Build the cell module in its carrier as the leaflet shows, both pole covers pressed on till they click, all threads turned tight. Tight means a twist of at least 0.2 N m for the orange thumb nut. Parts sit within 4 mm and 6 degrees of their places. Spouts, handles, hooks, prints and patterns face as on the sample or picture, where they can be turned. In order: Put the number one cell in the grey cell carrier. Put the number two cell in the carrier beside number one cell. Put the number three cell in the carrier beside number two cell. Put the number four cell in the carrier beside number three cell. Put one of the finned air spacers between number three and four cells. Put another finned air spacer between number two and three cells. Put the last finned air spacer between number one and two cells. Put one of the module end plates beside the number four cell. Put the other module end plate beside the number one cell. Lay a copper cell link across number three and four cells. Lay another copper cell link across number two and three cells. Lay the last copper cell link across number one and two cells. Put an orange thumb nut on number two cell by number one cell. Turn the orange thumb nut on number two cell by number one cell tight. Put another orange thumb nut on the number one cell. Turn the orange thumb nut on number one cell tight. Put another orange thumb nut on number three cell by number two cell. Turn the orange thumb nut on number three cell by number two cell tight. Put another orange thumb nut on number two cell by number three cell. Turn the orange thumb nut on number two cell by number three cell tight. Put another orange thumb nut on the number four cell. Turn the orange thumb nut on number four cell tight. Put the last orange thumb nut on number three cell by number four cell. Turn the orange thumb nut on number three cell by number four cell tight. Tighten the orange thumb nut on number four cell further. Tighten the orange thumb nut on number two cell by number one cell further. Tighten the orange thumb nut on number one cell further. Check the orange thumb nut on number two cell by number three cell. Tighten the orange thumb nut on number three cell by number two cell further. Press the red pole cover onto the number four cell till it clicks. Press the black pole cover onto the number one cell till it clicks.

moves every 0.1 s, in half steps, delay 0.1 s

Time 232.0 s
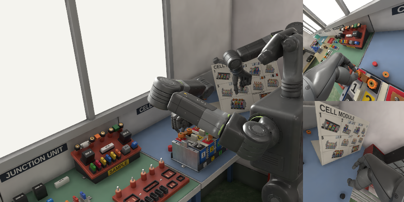C524 R601664630500600500570500572021t515522624i515572626m506544574r490541566l478539559e658594611 L518679564500600500597500523000t515464624i516443625m506456574r490460566l479461559e502607506

L500496497500404500500t501489496i502511496l501500497e535500545
L498500496500440500500t499503501i499496501m500500501r500500501l500500501
L500498497500476500500t500505502i499494502m500500502r500500502l500500502
L501498496m500500502
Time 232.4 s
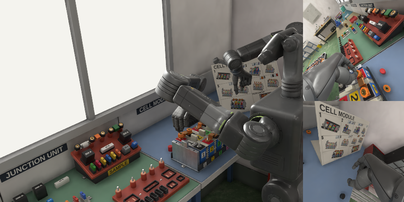C524 R601664630500600500570500572021t515522624i515572626m506544574r490541566l478539559e658594611 L518678564500600500571500570000t515461623i516446624m506456573r490460565l479461558e509605514

Lm500500501r500500501
Lt500501500
L500504497
L499514499
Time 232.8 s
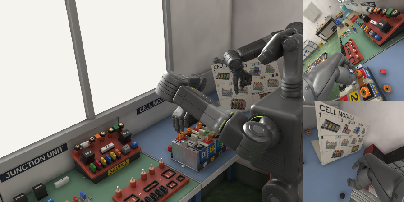C524 R601664630500600500569500572021t515522624i515572626m506544574r490541566l478539559e658594611 L519678564500600500571500571000t515464624i516442625m506456574r490460566l478461559e509605514

L500516497500528500500
L500510497500572500500e489484477
L500508497501608499500e479472454
L499508499501620499500i500498501
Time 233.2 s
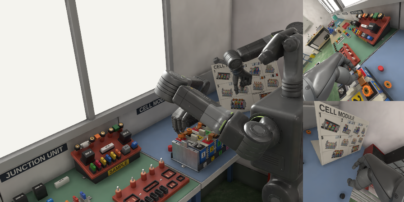C524 R601664629500600500570501572021t515522624i515572626m506544574r490541566l478539559e658594611 L518680564499600500589501546000t515465624i516443625m506456574r490460566l478461559e508604513

L500508500501620499500
L501508499499620499500e453498417
L501508499499620499500i499496501e453502406
L500508497499622499500e451516396
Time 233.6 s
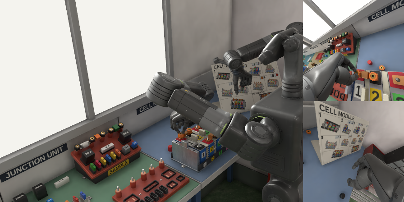C524 R601664629500600500569500572021t515522624i515572626m506544574r490541566l478539559e658594611 L518680564500600500594500466000t515465624i516444625m506456574r490460566l478461559e501601499

L501508496500618497500e455526395
L501508496501614499500i499495501e464528403
L501508496500604500500e479516425
L501510496500590500500e490508451
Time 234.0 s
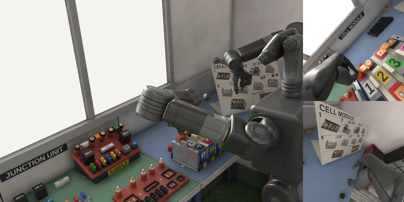C524 R601664629500600500570500572021t515522624i515572626m506544574r490541566l478539559e658594611 L519680564500600500543500410000t515465624i516443625m506456574r490460566l478461559e492604479

L500510497499576499500i499496501
L501506499499570499500
L501506499499568499500t500498500i500501500e481546483
L501506499501568499500t500493498i501506498m500500498r500499498l501500499e472580486
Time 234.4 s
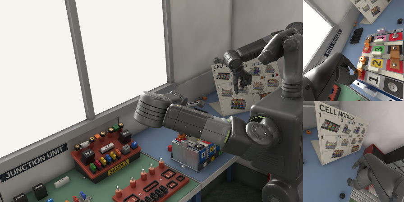C524 R601664629500600500570500572021t515522624i515572626m506544574r490541566l478539559e658594611 L519680564500600499491499400001t515465624i516441625m506456574r490460566l478461559e491605471

L500506497501570499500t501489497i502510497m500500497r500500497l501500497e473594494
Re500500500 L501506496500576500500t501491497i502508497m500500497r500500497e478602510
L501506496499588499500t500492497i501508497m500500497r500500497l501500497e486602530
L501506496499600499500t500494498i501507498m500500497r500500497
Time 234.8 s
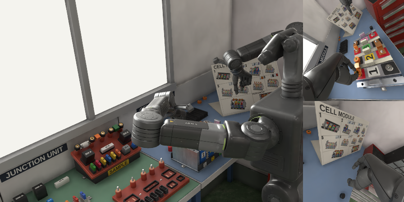C524 R601664629500600500570500572021t515522624i515572626m506544574r490541566l478539559e658594611 L518680564500600500445500416000t516464624i516441625m506456571r490460563l479461557e486621470

L501506496499612499500i501507498m500500497r500500497l500500498
L501506496500618500500t500492497i501509497m500500497r500500497l500500498
L500506494500620500500m500500497l500499498e525516601
L500506494500620500500m500500497r500499498l500499498e536498610
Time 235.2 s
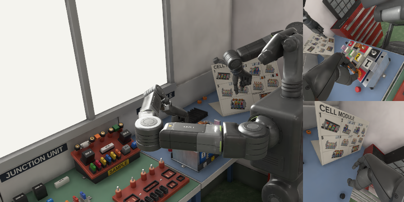C524 R601664630500600500570500572021t515522624i515572626m506544574r490541566l478539559e658594611 L519680564500600500403500477000t516463624i516441625m506456568r490460559l479461554e487633484

L500506494499620501500t501491497i502510497m500500497r500499498l500499498
L498506496499622501500t501489497i502511496m500500497e549486601
L498506496499622501500i502512496r500499499l500499499e551466587
L498504496500620503500e554436575
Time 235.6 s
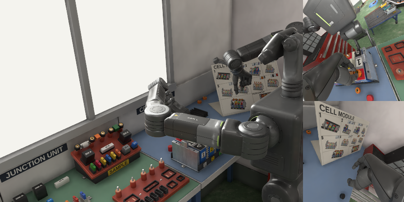C524 R601664630500600500570500572021t515522624i515572626m506544574r490541566l478539559e658594611 L519680564501600500417500556000t515463624i516441625m506455564r490459557l478459552e494632503

L496504496500620503500i502511496m500499499r499499499l500499499e550440558
L496502496499610501500t501491497i502510497r499499499
L497494497499570501500t501493497i502508497e522480523
L497488497500520500500t501494498i501507498r500499499
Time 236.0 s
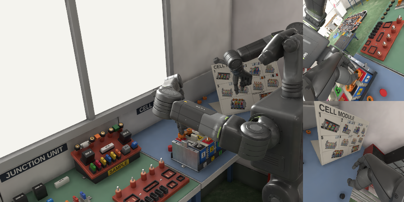C524 R601664630500600500570501572021t515522624i515572626m506544574r490541566l478539559e658594611 L519680564500600500479500598000t515463624i516441625m506454563r490458556l478458551e504622515

L494488497500456500500t500496499i500505499m500501501r500499500l500500501e494492489
L497492497500408500500t500498499i500503499r500500501l501500501e479504473
L500496497500386500500t499505502i499496502m500502510r500502509l501503508e467504456
L501496496500382500500m500501510
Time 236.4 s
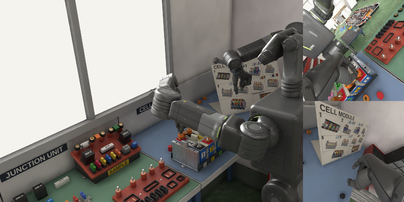C524 R601664630500600500569500572021t515522624i515572626m506544574r490541566l478539559e658594611 L518679564500600500446500584000t516459623i517446624m506456564r490458557l478458552e503621514

L501500496500382500500
L500498497501382501500t500502500i500499500r500500502
L500498497503380500500m500500501r500500502l500500501e454496399
L500498497503380500500
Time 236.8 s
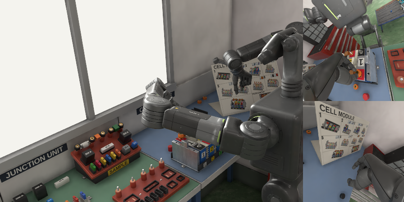C524 R601664630500600500570500572021t515522624i515572626m506544574r490541566l478539559e658594611 L519679564499600499402499518000t515464624i516442626m507456573r490460565l479461559e494622500

L500496497501382499500e473476395
L501496496501384499500
L501498499503390500500e497450419
L503498497501396501500
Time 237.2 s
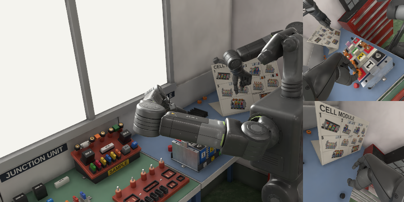C524 R601664629500600500570500572021t515522624i515572626m506544574r490541566l478539559e659594611 L518679564500600499419499441001t515465624i516442626m507457574r490460566l478461559e488618480

L503496500501410501500e524418468
L503496500503424500500
L503498500501434499500e553394516
L503498500500436500500e574378537
